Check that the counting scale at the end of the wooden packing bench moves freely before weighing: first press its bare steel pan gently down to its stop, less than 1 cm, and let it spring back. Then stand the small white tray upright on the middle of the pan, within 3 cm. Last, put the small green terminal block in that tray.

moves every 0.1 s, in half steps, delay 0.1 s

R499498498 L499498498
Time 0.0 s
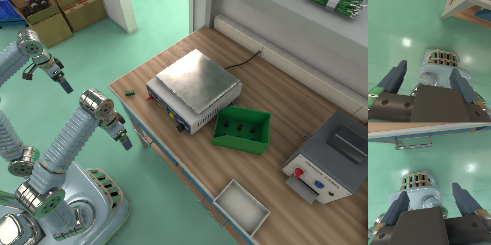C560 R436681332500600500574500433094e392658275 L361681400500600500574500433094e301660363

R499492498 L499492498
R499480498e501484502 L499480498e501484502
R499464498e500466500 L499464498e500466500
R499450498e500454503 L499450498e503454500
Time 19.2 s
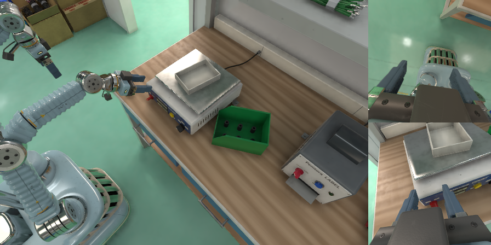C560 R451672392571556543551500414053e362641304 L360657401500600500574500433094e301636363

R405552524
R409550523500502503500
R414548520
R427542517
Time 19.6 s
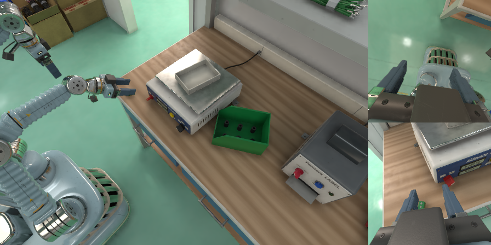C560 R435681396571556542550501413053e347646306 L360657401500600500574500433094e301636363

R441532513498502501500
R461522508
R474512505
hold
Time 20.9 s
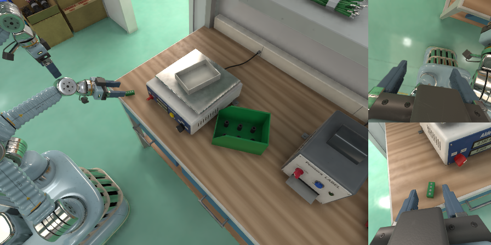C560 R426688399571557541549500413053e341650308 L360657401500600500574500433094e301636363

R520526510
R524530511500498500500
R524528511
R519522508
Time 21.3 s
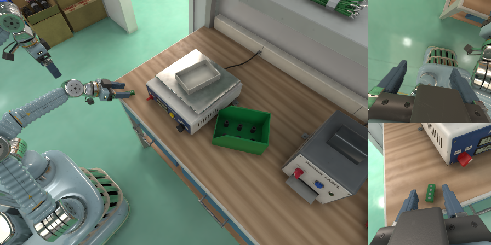C560 R431694402571557541550500414053e344651312 L360657401500600500574500433094e301636363

R512516506
R511512504
hold
hold
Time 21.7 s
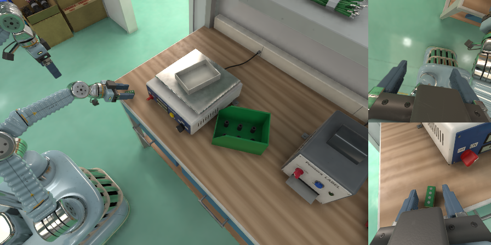C560 R433697403571557541550500414053e345653314 L360657401500600500574500433094e301636363

hold
R500496497500500500460
R500498497500500500460
R500498497501500502460
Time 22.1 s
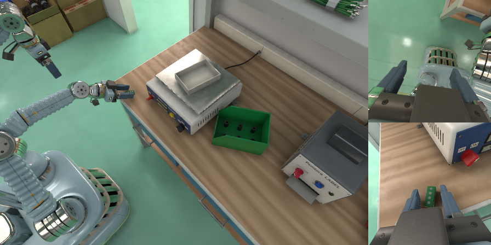C560 R433697403571557541550500414031e345652314 L360657401500600500574500433094e301636363

R500498497501500502469
R500496497
hold
R499492498
R498484497
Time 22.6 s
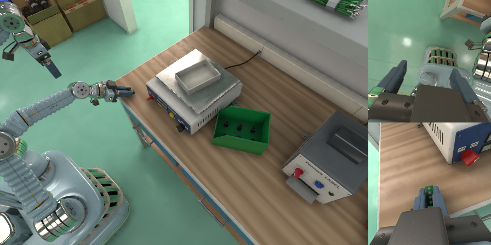C560 R433697403571557542550501414017e345652314 L360657401500600500574500433094e301636363

R492472493
R482460486
R474454483
R472454481
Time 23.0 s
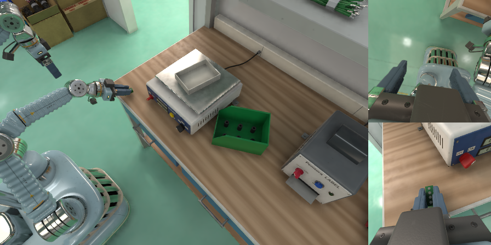C560 R430691401570557542551501414017e344650310 L360657401500600500574500433094e301636363

R478462484
R483472488
R491482492
hold
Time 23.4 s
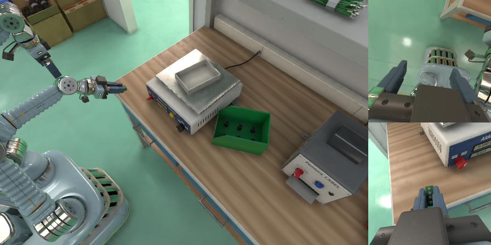C560 R426685399570557542550501414017e342648306 L360657401500600500574500433094e301636363

hold
hold
R509492498500498500500
R519482498
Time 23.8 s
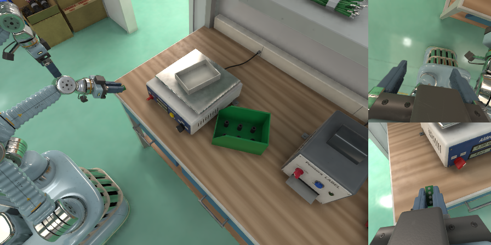C560 R426684399570557542551500414017e343648306 L360657401500600500574500433094e301636363

R538466496502496499500
R553454496502494496500
R573444496502492496500
R584436497502492496500
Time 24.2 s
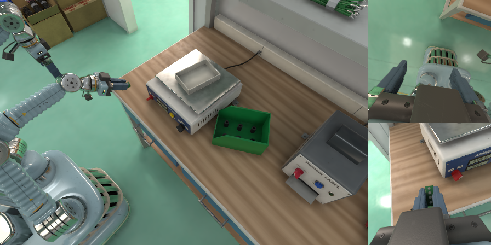C560 R436676399570556545554500416017e352644305 L360657401500600500574500433094e301636363

R592434497503490498500
R595438494505490496500
R598444492503490495500
R601450492503492495500e582498504
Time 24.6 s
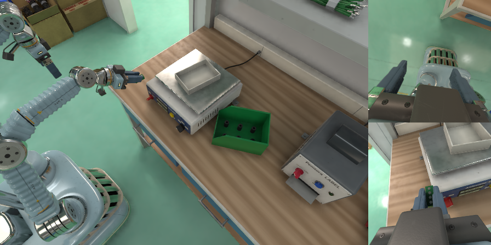C560 R455664398568554550559500419017e369641304 L360657401500600500574500433094e301636363

R603454492503492498500e586504506
R605460491503492498500
R607464490503490495500
R605470491503490495500
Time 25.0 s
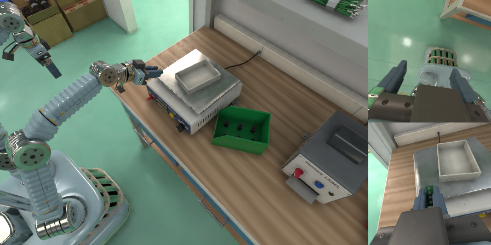C560 R477657397566552554564500423017e387642305 L361657400500600500574500433094e301636363

R605478494505490496500
R602490494505492496500
R596502493505492496500
R586510496502492496500
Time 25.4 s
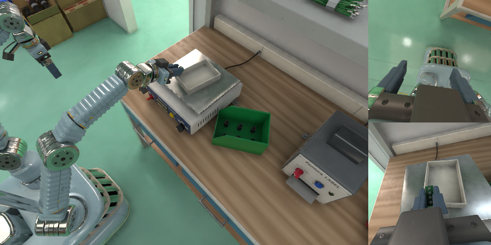C560 R498655396564549559568500427017e405649307 L361657400500600500574500433094e301636363

R566518499
R544528504500498500500
R525534506497498502500
R513538507
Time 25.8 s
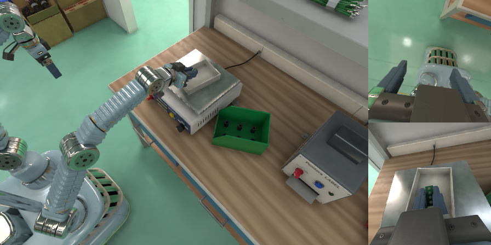C560 R508660396562549561570499429017e415656310 L361657400500600500574500433094e301636363

R508532507498500504500
R504526505
R501518502498500501500
R499510498498500501512
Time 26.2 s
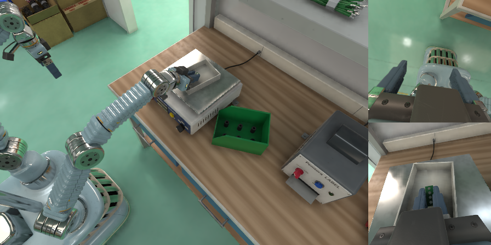C560 R510667398561551560570500429017e416657311 L361657400500600500574500433094e301636363

R499502498
hold
hold
hold
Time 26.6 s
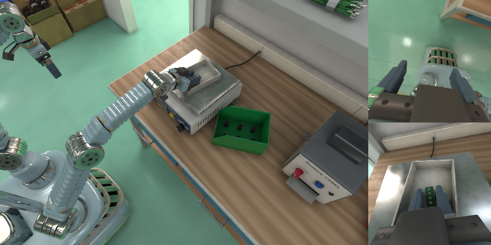C560 R510667398561552560570500429029e416658311 L361657400500600500574500433094e301636363

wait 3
R496496498
hold
hold
R499498498
hold
hold
R495488494
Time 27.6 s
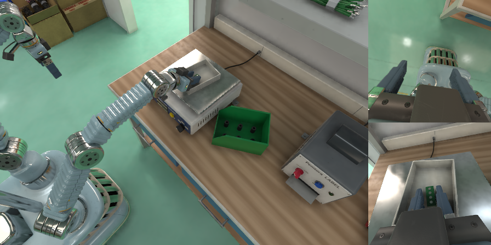C560 R509667398561552560570500429029e416657311 L361657400500600500574500433094e301636363

R489476489
R478458479
R471446472500500500540
R461444460500500500540
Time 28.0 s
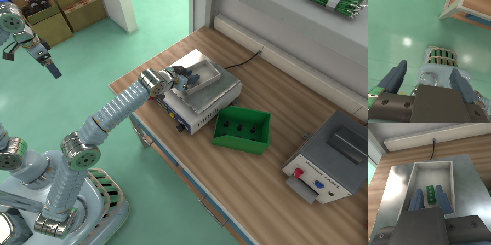C560 R506660394561552560570500429034e413653308 L361657400500600500574500433094e301636363

R452450451500500500540
R437456440500500500526
R433462433e433440428
R438472437
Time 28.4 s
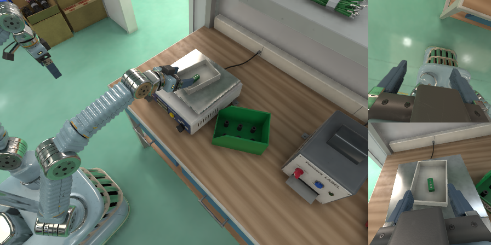C560 R495652383561551560570500429074e401641295 L361657400500600500574500433094e301636363

R449478448
R464484464
R477488477
R489494489
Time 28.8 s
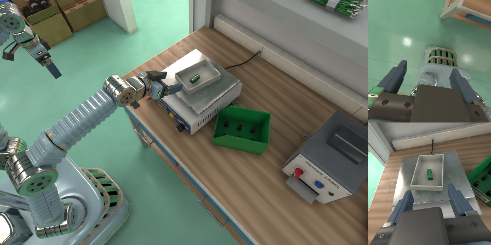C560 R487649375561552560570500429074e395636285 L361657400500600500574500433094e301636363

hold
hold
hold
hold
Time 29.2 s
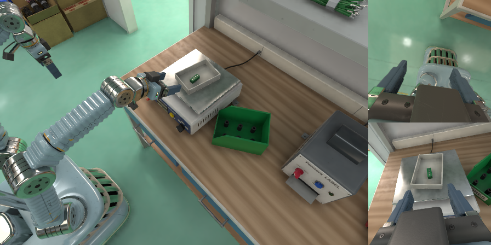C560 R486649375561552560570500429074e395636285 L361657400500600500574500433094e301636363

hold
hold
hold
hold
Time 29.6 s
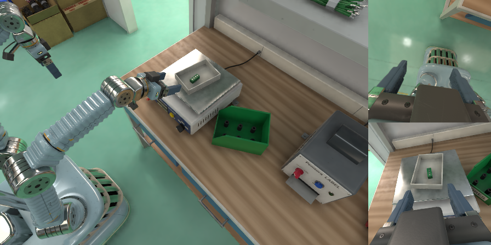C560 R486649375561552560570500429074e395636285 L361657400500600500574500433094e301636363

done
